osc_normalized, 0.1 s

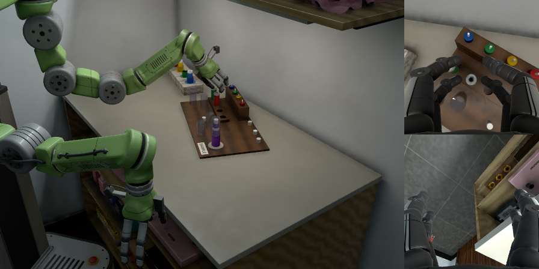R 580 -235 840, 0 0 -100, 0 100 0, 126, tips 18 -74 147, 18 74 147, -18 74 147, -18 -74 147. L 561 553 905, 32 51 -80, 84 -54 0, 32, tips 18 24 147, 18 -24 146, -18 -24 147, -18 24 146. Base. Camera 920 -890 1556, -25 83 -51, 96 28 -1

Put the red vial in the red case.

[0.000, 0.000, 0.000, 0.000, 0.000, 0.000, -1.00, 0.000, 0.000, 0.000, 0.000, 0.000, 0.000, 0.000, 0.000, 0.000, 0.000, 0.000, 0.000, 0.007, 0.002, -0.032, 0.000, 0.000, 0.000, 0.50, 0.000, 0.000, 0.000, 0.000, 0.000, 0.000, 0.000, 0.000, 0.000, 0.000, 0.000, 0.000, 0.000, 0.000, 0.000]
